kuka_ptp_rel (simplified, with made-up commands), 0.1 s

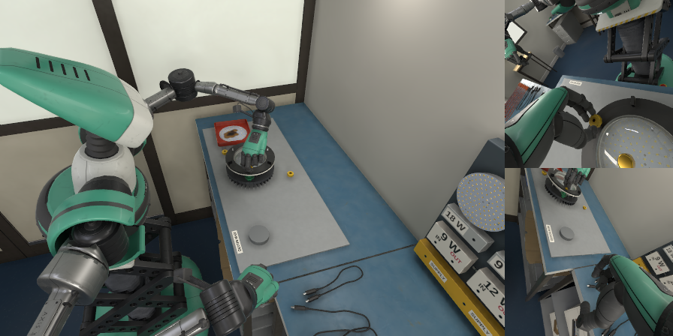R joints 100 116 -75 126 120 -68 -36, 363 -382 955, 1 0 -100, 71 70 1, 30, tips 16 16 107, 16 78 107, 6 43 74, -10 40 66, -21 39 60. L joints 112 39 -99 85 134 -84 -88, 494 101 908, 1 0 -100, 64 77 1, 15, tips 14 -33 123, 24 -66 126, 6 -60 125, -10 -43 56, -22 -42 51. Torso joints 168. Base. Camera 296 -664 1605, 19 72 -67, 96 -27 -1

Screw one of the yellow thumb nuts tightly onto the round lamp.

R: PTP_REL {A1 0.00, A2 -0.02, A3 0.03, A4 0.02, A5 -0.02, A6 -0.01, A7 0.05}
R: GRIP(29.8)
L: PTP_REL {A1 -0.41, A2 -1.45, A3 0.50, A4 -1.61, A5 -0.35, A6 -2.75, A7 -3.27}
L: GRIP(0.0)
SET_base({forward 0.1, left -0.1, turn_left -0.05})
